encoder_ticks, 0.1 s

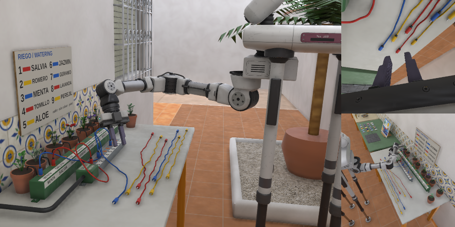R joints 16 94 -89 86 122 -84 105, 668 318 171, -39 28 -87, -60 -80 1, 26. Torso joints 651. Base. Camera 89 1435 592, 31 -92 -23, -95 -32 2
2235,3114,1037,3021,3433,1089,3242,26,651,0,0,2048

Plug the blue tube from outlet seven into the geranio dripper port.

2226,3071,1027,3049,3422,1188,3339,26,655,0,0,2048
